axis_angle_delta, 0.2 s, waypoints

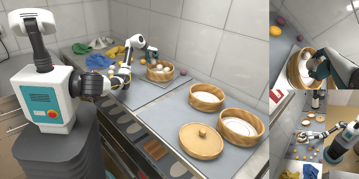R 599 -469 152, -8 -26 -96, 69 -71 14, 38, tips 15 19 124, 24 73 125, 6 72 125, -10 42 58, -21 41 53. Base. Camera -636 -420 759, 81 6 -58, 8 -100 1

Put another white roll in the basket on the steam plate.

position: -2.8 -5.3 -0.1; rotation: 0.01 0.01 -1.00 8.0; gripper: 2.3; thumb: 0.0 0.5 -0.1; index: 0.0 -0.3 0.0; middle: 0.0 -0.1 -0.1; ring: 0.0 -0.1 0.0; little: 0.1 -0.1 0.1
base: 0.0 0.0 0.0
